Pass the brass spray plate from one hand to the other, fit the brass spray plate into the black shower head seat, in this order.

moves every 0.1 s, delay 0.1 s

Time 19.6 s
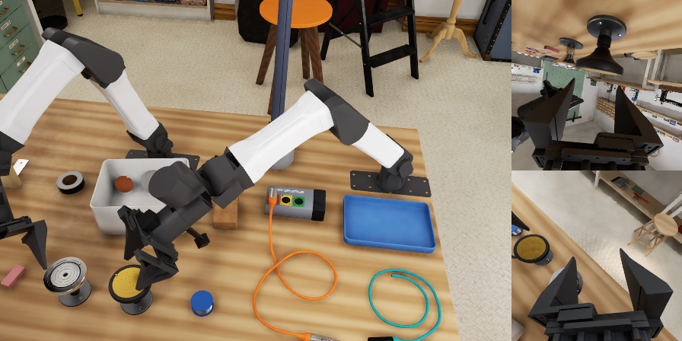C545 R403664347537558428430466437075 L441677362420542458546498411071

L520474511
L513488507
hold
hold
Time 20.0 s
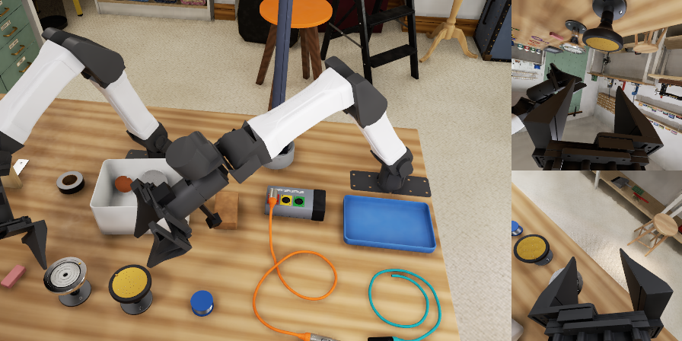C545 R403664347537558428430466437075 L448664366419540457546498411071

L502499501
hold
hold
hold
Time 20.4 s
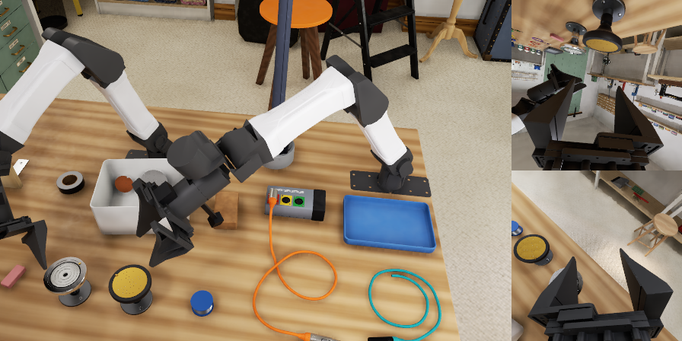C545 R403664347537558427430466437075 L448665366419540457546498411071

hold
hold
hold
hold
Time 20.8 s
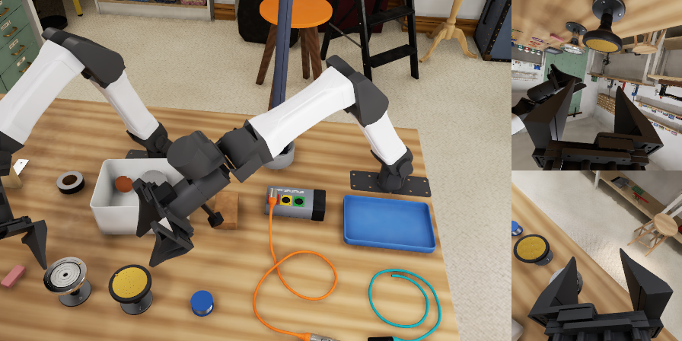C545 R403664347537558427430466437075 L448665366419540457546498411071

done
